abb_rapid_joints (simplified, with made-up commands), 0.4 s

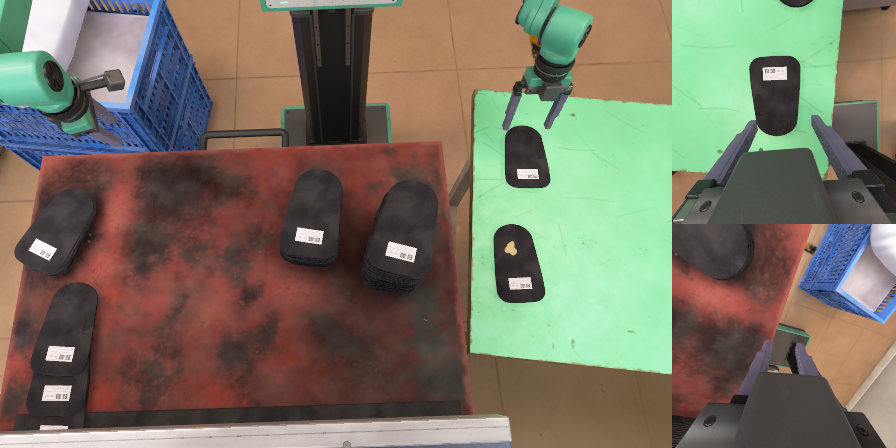R joints 116 98 -113 100 -92 106 -101, 303 -404 240, -21 1 -98, -95 -24 21, 34. L joints 52 122 -114 136 41 -24 39, 227 416 73, 26 -1 -97, 0 -100 1, 80. Torso joints 798. Camera 754 -3 1003, -32 -1 -95, 3 100 -2
T_ROB_R: MoveAbsJ [116.2,97.6,-113.0,99.9,-91.7,105.8,-101.0], v10, fine, tool0;
T_ROB_R: g_MoveTo 33.9;
T_ROB_L: MoveAbsJ [51.6,121.9,-113.8,135.6,40.9,-24.4,39.2], v10, fine, tool0;
T_ROB_L: g_MoveTo 80.0;
Set_torso [798.2];

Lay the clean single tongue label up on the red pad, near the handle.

T_ROB_R: MoveAbsJ [116.2,97.6,-113.1,99.9,-91.7,105.8,-100.9], v10, fine, tool0;
T_ROB_L: MoveAbsJ [52.5,120.3,-114.7,134.3,39.9,-24.6,40.0], v20, fine, tool0;
